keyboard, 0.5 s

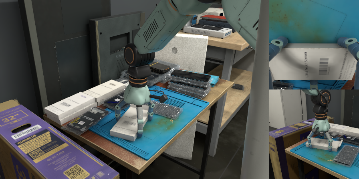R 10 478 733, -3 100 -1, -77 -3 -63, 111, tips 0 -66 148, 53 28 147, -56 32 147. Camera 1246, 0 43 90, 100 -1 0

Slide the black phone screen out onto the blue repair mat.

> r26 w3 k1 e9 j1 x15
